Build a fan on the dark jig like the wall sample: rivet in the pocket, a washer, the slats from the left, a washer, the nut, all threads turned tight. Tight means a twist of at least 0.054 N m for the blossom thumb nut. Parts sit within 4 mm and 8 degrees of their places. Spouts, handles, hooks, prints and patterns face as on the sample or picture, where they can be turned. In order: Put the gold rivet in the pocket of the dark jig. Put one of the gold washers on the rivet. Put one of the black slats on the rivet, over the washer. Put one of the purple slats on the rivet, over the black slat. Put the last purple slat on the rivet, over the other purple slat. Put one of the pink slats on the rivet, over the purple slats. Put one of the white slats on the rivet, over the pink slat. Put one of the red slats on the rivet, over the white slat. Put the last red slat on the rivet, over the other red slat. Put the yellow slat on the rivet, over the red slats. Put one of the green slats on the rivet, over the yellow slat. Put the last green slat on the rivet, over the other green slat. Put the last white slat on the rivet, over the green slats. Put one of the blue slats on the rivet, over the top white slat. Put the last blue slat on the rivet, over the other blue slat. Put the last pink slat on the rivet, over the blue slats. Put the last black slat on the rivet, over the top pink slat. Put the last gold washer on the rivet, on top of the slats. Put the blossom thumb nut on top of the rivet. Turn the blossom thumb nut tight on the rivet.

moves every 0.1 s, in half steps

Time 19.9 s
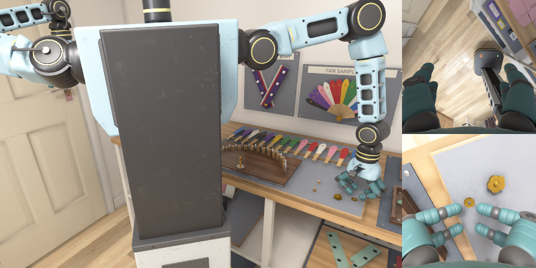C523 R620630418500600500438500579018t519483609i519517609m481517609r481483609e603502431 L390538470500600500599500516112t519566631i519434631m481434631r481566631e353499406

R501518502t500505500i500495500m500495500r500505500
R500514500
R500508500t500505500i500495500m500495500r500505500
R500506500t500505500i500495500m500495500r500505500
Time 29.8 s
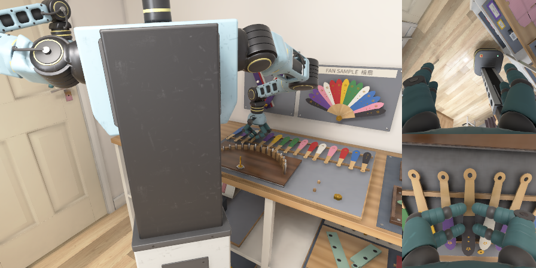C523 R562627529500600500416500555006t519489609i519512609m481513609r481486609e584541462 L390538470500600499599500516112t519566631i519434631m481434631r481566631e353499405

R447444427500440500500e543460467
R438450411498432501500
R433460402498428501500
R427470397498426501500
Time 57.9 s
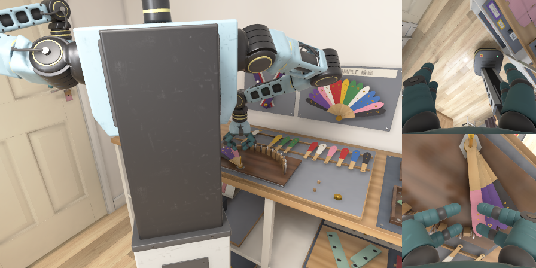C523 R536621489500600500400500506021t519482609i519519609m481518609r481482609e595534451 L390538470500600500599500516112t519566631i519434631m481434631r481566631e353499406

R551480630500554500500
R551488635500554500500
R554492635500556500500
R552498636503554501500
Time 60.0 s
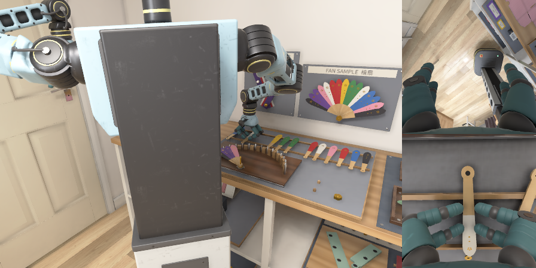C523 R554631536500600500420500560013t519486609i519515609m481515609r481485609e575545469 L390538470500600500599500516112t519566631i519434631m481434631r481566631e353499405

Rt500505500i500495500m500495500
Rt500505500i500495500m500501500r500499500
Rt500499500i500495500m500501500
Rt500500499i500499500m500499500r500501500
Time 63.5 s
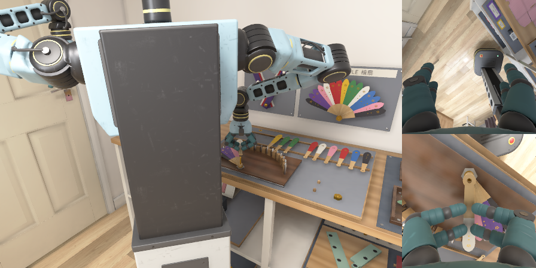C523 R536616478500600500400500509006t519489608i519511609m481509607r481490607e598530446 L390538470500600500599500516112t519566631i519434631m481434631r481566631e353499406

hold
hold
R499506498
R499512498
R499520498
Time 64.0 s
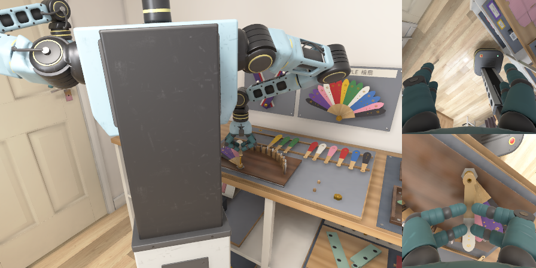C523 R536617479500600500400500509006t519489608i519511609m481509607r481490607e598531446 L390538470500600500599500516112t519566631i519434631m481434631r481566631e353499406

R499526498
R499536498
R501546497t500502499i500497498r500501500e489516513
R501540497t500501500i500499500e490516511
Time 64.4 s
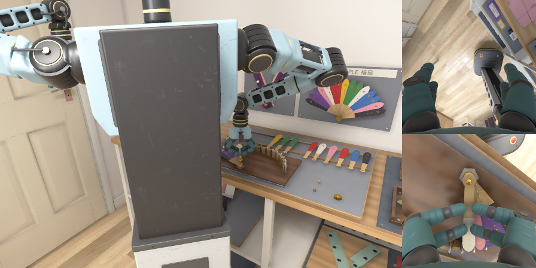C523 R535623478500600500400500509006t519489608i519511609m481509607r481490607e597533447 L390538470500600500599500516112t519566631i519434631m481434631r481566631e353499406

R502528499t500499500i500501500m500501500r500499500e493510509
Rt500496500i500504500m500503500r500496500
Rt500494500i500506500m500506500r500494500
Rt500494500i500506500m500507501r500493501
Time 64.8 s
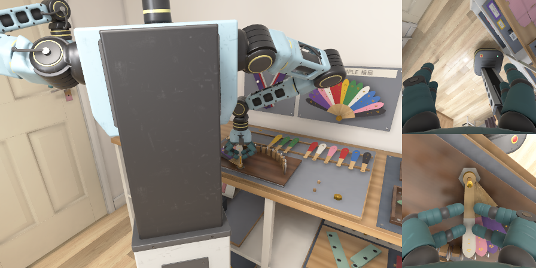C523 R536625479500600500400500509014t519485609i519515609m481513607r481486607e596534448 L390538470500600500599500516112t519566631i519434631m481434631r481566631e353499406

Rt500496500
Rm500504502r500496502
hold
R501498497i500501500m500502501
R502488499
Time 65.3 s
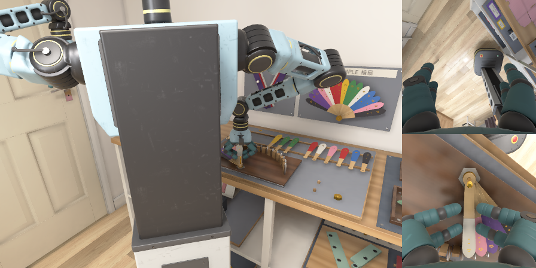C523 R535625479500600500400500509020t519482609i519518609m481518609r481482609e596534448 L390538470500600500599500516112t519566631i519434631m481434631r481566631e353499406

R509476499500502500500
R534460506500510500500
R564450511500516500500
R595448516500524500500
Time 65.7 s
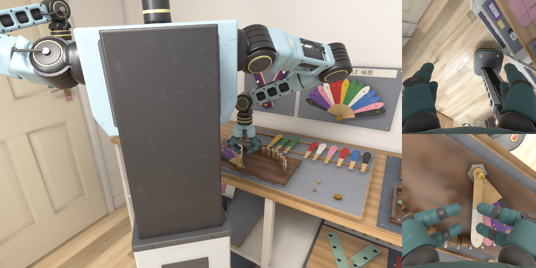C523 R541619480500600500401500514021t519482609i519519609m481518609r481482609e598530445 L390538470500600500599500516112t519566631i519434631m481434631r481566631e353499406

R617454521500528500500
R633468524500530500500
R641480526500532500500
R645490529499532498500
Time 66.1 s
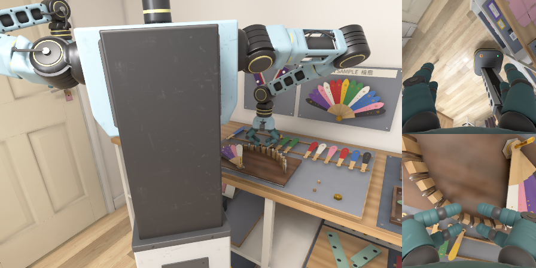C523 R561615484499600500405500530021t519482609i519519609m481518609r481482609e603518436 L390538470500600500599500516112t519566631i519434631m481434631r481566631e353499406

R646494528501532497500
R646498528501530497500
R646498528502530499500
R646500528502530499500
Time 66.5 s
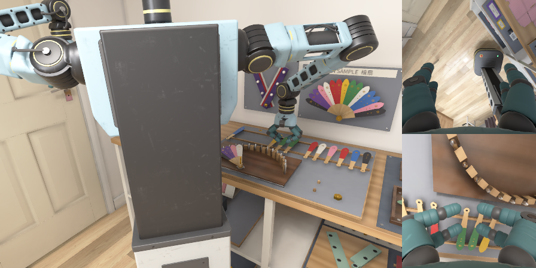C523 R584614489500600500411500546021t519482609i519519609m481518609r481482609e604513432 L390538470500600500599500516112t519566631i519434631m481434631r481566631e353499406

R644506527502530499500
R637526524502528499500
R626548521501522497500
R598562517501514497500
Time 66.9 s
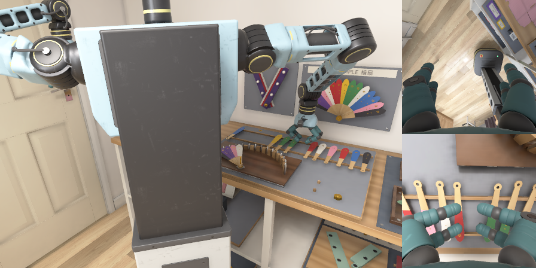C523 R605619493499600500419500558021t519482609i519519609m481518609r481482609e603514433 L390538470500600500599500516112t519566631i519434631m481434631r481566631e353499406

R570564512
R540548504
hold
hold
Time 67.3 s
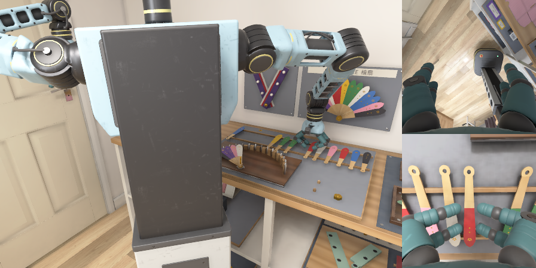C523 R612626494500600500420500560021t519482609i519519609m481518609r481482609e602520437 L390538470500600500599500516112t519566631i519434631m481434631r481566631e353499406

R499504498
hold
R499500498500500500500
hold
R499498498
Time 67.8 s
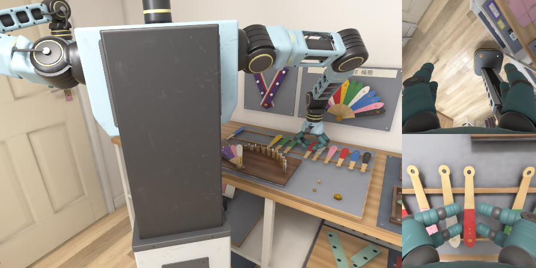C523 R612627494500600500420500560021t519482609i519519609m481518609r481482609e602521438 L390538470500600500599500516112t519566631i519434631m481434631r481566631e353499406

R499500498
R497508499
R497518499
R497526499501502502500
R497528499t500505500i500495500m500495500r500505500
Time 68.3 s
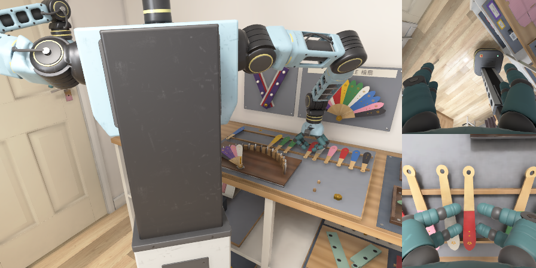C523 R612628494500600500420500560021t519482609i519519609m481518609r481482609e602522439 L390538470500600500599500516112t519566631i519434631m481434631r481566631e353499406

hold
R498508497500500500500i500495500
R499500498t500505500i500495500m500495500r500505500
Ri500495500m500501500r500499500
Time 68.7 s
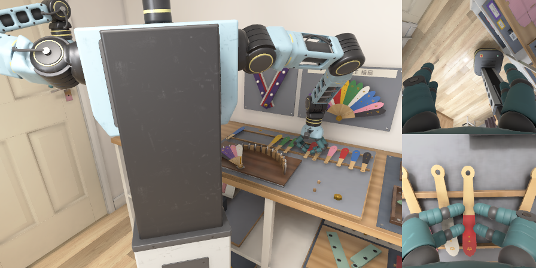C523 R612631494500600500420500560010t519487609i519513609m481514609r481486609e602524439 L390538470500600500599500516112t519566631i519434631m481434631r481566631e353499406

Rt500505500i500495500m500501500r500499500
R499500498t500499500i500498500
Rt500501499i500498498m500497499r500503499
Rt500503498i500496497m500494498r500506498
Rt500503498
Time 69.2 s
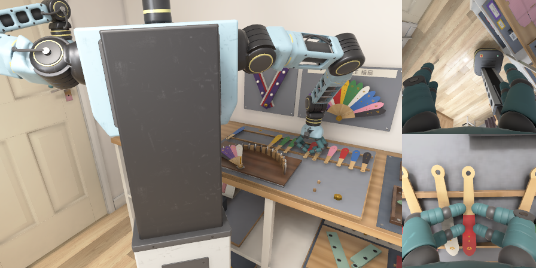C523 R612631494500600500420500560007t519489609i519511609m481514609r481487609e602524439 L390538470500600500599500516112t519566631i519434631m481434631r481566631e353499406

R499490498m500496498r500504498
R494476497
R475456494500496500500
R454440490500492500500
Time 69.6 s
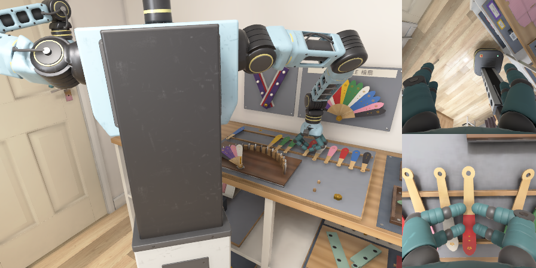C523 R610627494500600500419500559007t519489609i519511609m481514609r481487609e602521438 L390538470500600499599500516112t519566631i519434631m481434631r481566631e353499406

R423432483500486500500
R397430479500482500500
R374442475500480500500
R361458473500478500500
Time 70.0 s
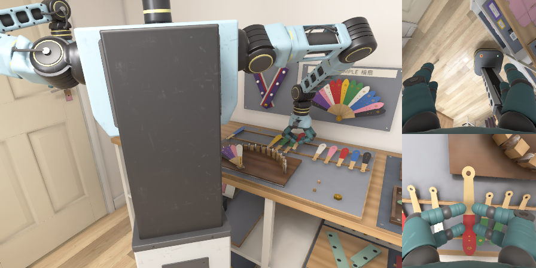C523 R595617491500600500414500552007t519489609i519511609m481514609r481487609e604514433 L390538470500600499599500516112t519566631i519434631m481434631r481566631e353499406

R354476472498478501500
R351486472499478503500
R350492470499478503500
R350492470501480502500
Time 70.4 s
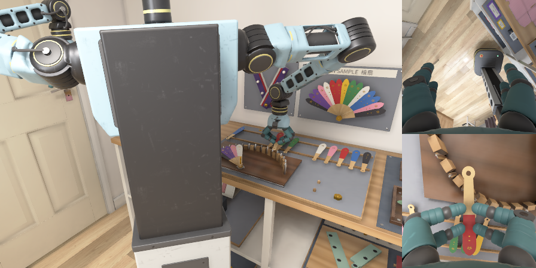C523 R575615487500600500410500543007t519489609i519511609m481514609r481487609e603514433 L390538470500600499599500516112t519566631i519434631m481434631r481566631e353499406

R351494472501480502500
R355494471500480500500
R369498475500484500500
R390502479501488502500e481550546
